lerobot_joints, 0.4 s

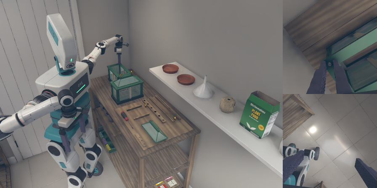R joints 159 73 -129 119 -62 105 -137, 320 -349 342, 0 0 -100, 0 -100 0, 128. L joints 67 103 -86 24 -75 86 -56, 32 854 173, -5 3 -100, 39 -92 -5, 18. Torso joints 395. Base. Camera 888 -999 1159, -26 79 -56, 95 32 0
{"right_j1.pos": 158.6, "right_j2.pos": 73.1, "right_j3.pos": -129.5, "right_j4.pos": 119.2, "right_j5.pos": -61.6, "right_j6.pos": 105.4, "right_j7.pos": -136.5, "right_grip.pos": 100, "left_j1.pos": 67.2, "left_j2.pos": 102.5, "left_j3.pos": -85.7, "left_j4.pos": 23.7, "left_j5.pos": -74.5, "left_j6.pos": 86.2, "left_j7.pos": -55.8, "left_grip.pos": 14, "t1.pos": 394.6, "forward.pos": 0.0, "left.pos": 0.0, "turn_left.pos": 0.0}

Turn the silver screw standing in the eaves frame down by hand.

{"right_j1.pos": 158.6, "right_j2.pos": 73.1, "right_j3.pos": -129.5, "right_j4.pos": 119.3, "right_j5.pos": -61.7, "right_j6.pos": 105.3, "right_j7.pos": -136.5, "right_grip.pos": 100, "left_j1.pos": 65.6, "left_j2.pos": 102.8, "left_j3.pos": -86.0, "left_j4.pos": 24.3, "left_j5.pos": -72.5, "left_j6.pos": 85.7, "left_j7.pos": -3.7, "left_grip.pos": 14, "t1.pos": 395.0, "forward.pos": 0.0, "left.pos": 0.0, "turn_left.pos": 0.0}
